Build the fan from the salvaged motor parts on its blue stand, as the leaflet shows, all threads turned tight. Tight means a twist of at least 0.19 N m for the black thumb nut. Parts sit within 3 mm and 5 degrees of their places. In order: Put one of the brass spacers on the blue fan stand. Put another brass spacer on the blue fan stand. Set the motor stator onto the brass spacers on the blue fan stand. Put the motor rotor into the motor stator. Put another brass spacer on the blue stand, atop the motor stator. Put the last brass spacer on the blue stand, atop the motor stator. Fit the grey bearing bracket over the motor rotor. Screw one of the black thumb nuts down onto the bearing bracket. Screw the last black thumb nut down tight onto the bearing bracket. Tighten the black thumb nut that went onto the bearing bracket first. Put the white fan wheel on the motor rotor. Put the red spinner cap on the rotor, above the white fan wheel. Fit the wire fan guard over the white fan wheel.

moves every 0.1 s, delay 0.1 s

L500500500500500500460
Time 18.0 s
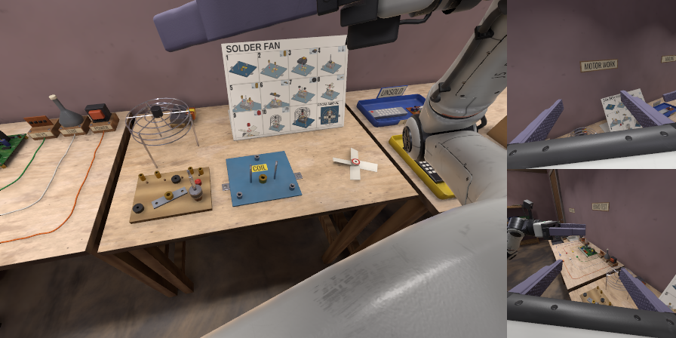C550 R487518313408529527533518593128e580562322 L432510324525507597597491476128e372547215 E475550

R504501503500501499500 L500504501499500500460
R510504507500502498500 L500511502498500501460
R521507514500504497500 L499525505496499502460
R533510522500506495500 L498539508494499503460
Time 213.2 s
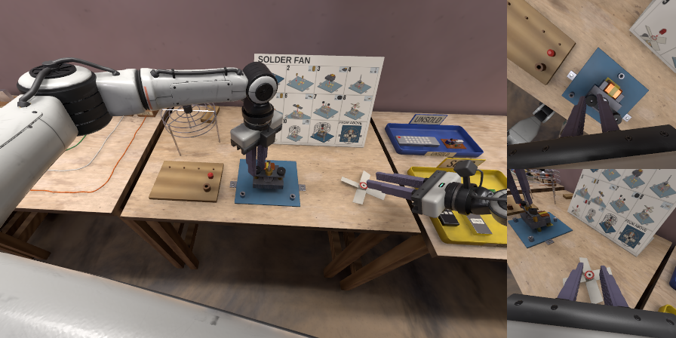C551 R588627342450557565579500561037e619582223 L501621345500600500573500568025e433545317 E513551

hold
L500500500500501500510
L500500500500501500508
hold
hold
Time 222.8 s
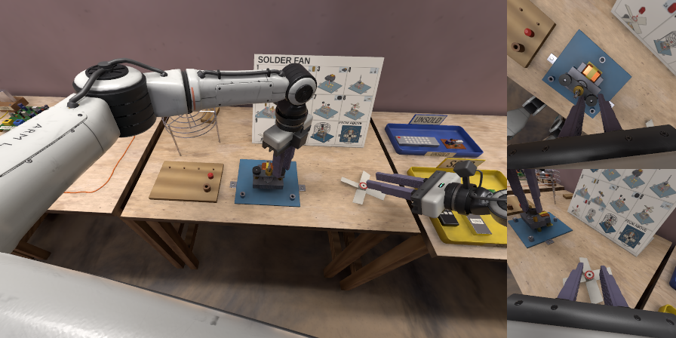C551 R588627342450557565579500561037e619582223 L519621345499600500558500582030e451544317 E513551

L500500500500452500500
L500500500500470500500
L500500500500489500500
L500500500e500497500
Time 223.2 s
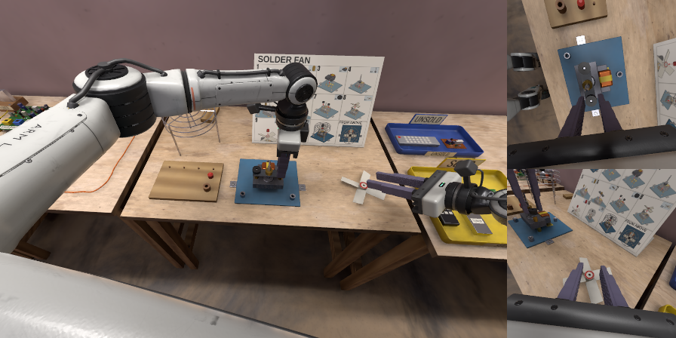C551 R588627342450557565579500561037e619582223 L519620345500600500506500600030e450545316 E513551

L500500500500500500486e499496500
L500500500
hold
hold
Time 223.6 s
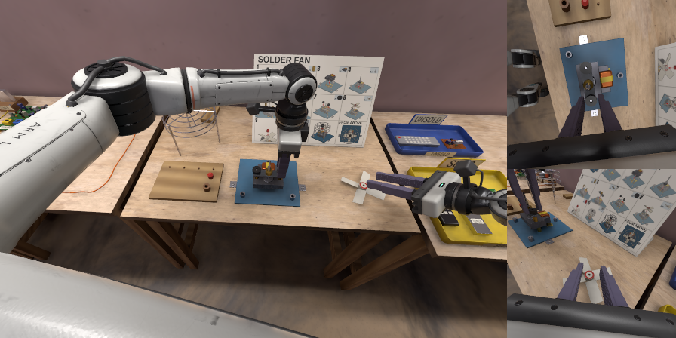C551 R588627342450557565579500561037e619582223 L519621345499600500505500600030e451544317 E513551

hold
hold
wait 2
L501500501500522500500
L501500501500544500500
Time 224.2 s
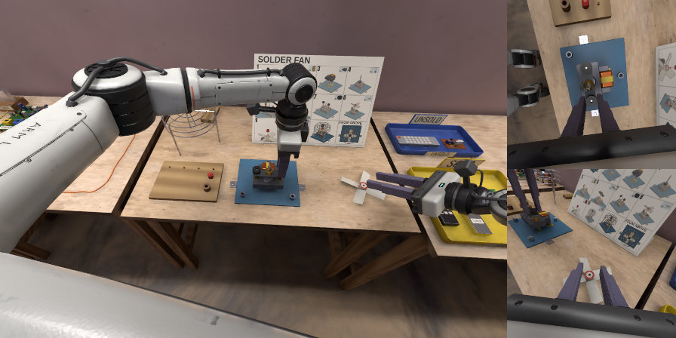C551 R588627342450557565579500561037e619582223 L519621344499600500509500600025e451544317 E513551

L500500500500552500500
L499500501500549500500e498497500
L499500501500532500500
hold
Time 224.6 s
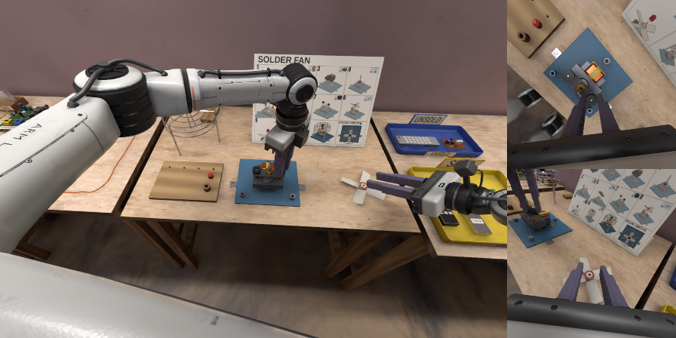C551 R588627342450557565579500561037e619582223 L520621344499600500567500575026e451544317 E513551

hold
hold
L500500500500501500510
L500500500500501500505
hold
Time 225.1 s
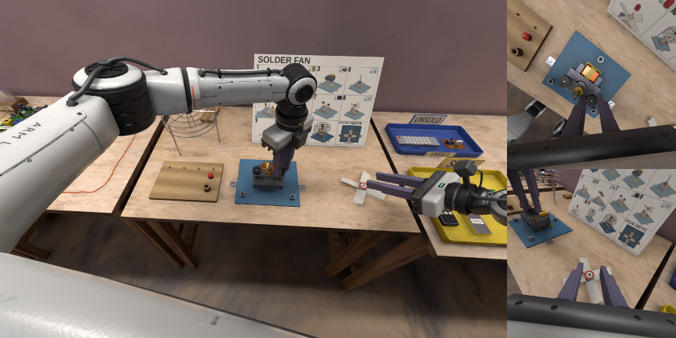C551 R588627342450557565579500561037e619582223 L519621345499600500574501567025e451544317 E513551

hold
hold
hold
hold
